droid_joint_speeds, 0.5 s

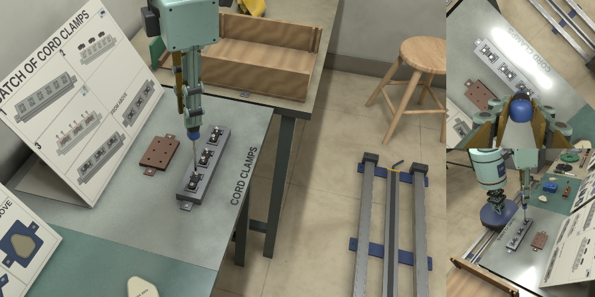R joints 41 38 97 0 45 101, 630 -526 222, 0 0 -100, -61 79 0, 32. Torso joints 145. Camera 394 28 726, 21 -67 -71, -96 -29 0

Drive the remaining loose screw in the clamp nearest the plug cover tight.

[0.00, -0.01, 0.01, -0.01, -0.01, -1.52, 1.00, 0.000]
